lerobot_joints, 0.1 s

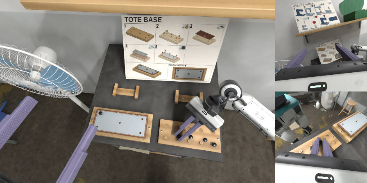R joints 41 42 -39 91 -79 92 -75, 420 -136 37, -25 67 -69, 94 35 0, 15. L joints 44 36 2 134 -113 73 8, 488 148 424, 75 -65 -7, -66 -75 -7, 128. Torso joints 369. Base. Camera 364 10 691, 42 -6 -90, -31 -95 -8
{"right_j1.pos": 41.2, "right_j2.pos": 42.0, "right_j3.pos": -38.5, "right_j4.pos": 91.1, "right_j5.pos": -79.2, "right_j6.pos": 92.5, "right_j7.pos": -75.4, "right_grip.pos": 12, "left_j1.pos": 43.9, "left_j2.pos": 36.1, "left_j3.pos": 1.8, "left_j4.pos": 133.5, "left_j5.pos": -113.1, "left_j6.pos": 73.4, "left_j7.pos": 8.4, "left_grip.pos": 100, "t1.pos": 369.2, "forward.pos": 0.0, "left.pos": 0.0, "turn_left.pos": 0.0}

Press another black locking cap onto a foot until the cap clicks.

{"right_j1.pos": 43.0, "right_j2.pos": 42.1, "right_j3.pos": -37.9, "right_j4.pos": 92.8, "right_j5.pos": -78.2, "right_j6.pos": 93.0, "right_j7.pos": -71.7, "right_grip.pos": 0, "left_j1.pos": 43.8, "left_j2.pos": 36.1, "left_j3.pos": 1.9, "left_j4.pos": 133.5, "left_j5.pos": -113.1, "left_j6.pos": 73.4, "left_j7.pos": 8.3, "left_grip.pos": 100, "t1.pos": 369.3, "forward.pos": -0.1, "left.pos": 0.0, "turn_left.pos": 0.0}
